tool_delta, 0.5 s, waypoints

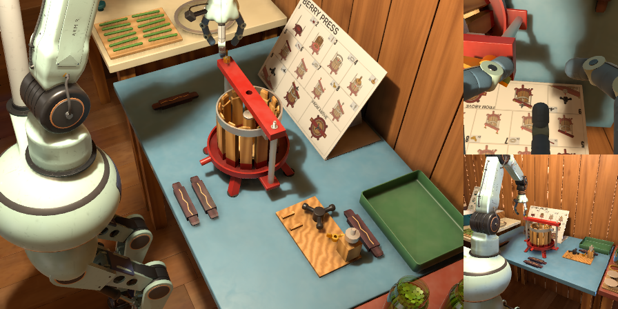R -32 859 1197, 0 100 0, 2 0 100, 52, tips 0 -36 147, 28 17 147, -29 16 147. Base. Camera 1136, -1 73 68, 100 1 0

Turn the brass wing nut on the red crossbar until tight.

R489500500499500488498t500503500i500500500m500501500 B500500500
